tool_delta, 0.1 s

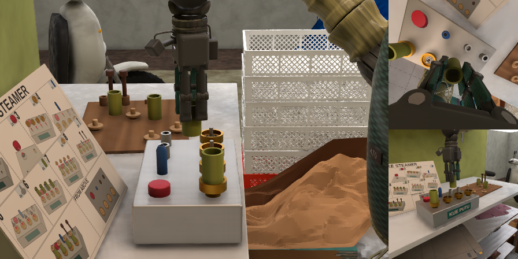R -13 391 1153, 0 100 1, -20 -1 98, 34. Camera 581, -1 35 94, 100 2 0

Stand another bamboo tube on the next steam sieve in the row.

R484449500501500500498
